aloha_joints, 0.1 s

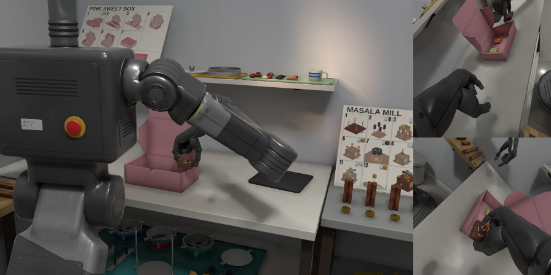R joints 20 54 -23 120 78 -74 -40, 360 -211 104, 10 -2 -99, 22 98 0, 27, tips 15 20 124, 15 80 125, 6 44 67, -10 42 59, -22 41 54. L joints 24 53 -20 123 71 -78 -11, 382 215 146, 1 0 -100, -60 80 0, 22, tips 15 -21 124, 15 -73 125, 6 -43 74, -10 -40 66, -21 -39 60. Torso joints 374. Base. Camera -905 -477 536, 95 15 -26, 16 -99 2
[0.411, 0.917, -0.346, 2.144, 1.240, -1.357, -0.198, 0.23, 0.015, -0.021, 0.124, 0.015, -0.073, 0.125, 0.006, -0.043, 0.074, -0.010, -0.040, 0.066, -0.021, -0.039, 0.060, 0.341, 0.940, -0.407, 2.099, 1.369, -1.290, -0.698, 0.28, 0.015, 0.020, 0.124, 0.015, 0.080, 0.125, 0.006, 0.044, 0.067, -0.010, 0.042, 0.059, -0.022, 0.041, 0.054, 0.374, 0.000, 0.000, 0.000]

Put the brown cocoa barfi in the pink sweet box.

[0.410, 0.917, -0.345, 2.144, 1.241, -1.357, -0.198, 0.23, 0.015, -0.021, 0.124, 0.015, -0.072, 0.125, 0.006, -0.044, 0.074, -0.010, -0.040, 0.066, -0.021, -0.039, 0.059, 0.459, 0.789, -0.533, 2.091, 1.237, -1.340, -0.578, 0.13, 0.016, 0.024, 0.123, 0.015, 0.073, 0.124, 0.006, 0.044, 0.066, -0.010, 0.041, 0.060, -0.021, 0.041, 0.054, 0.374, 0.000, 0.000, 0.000]
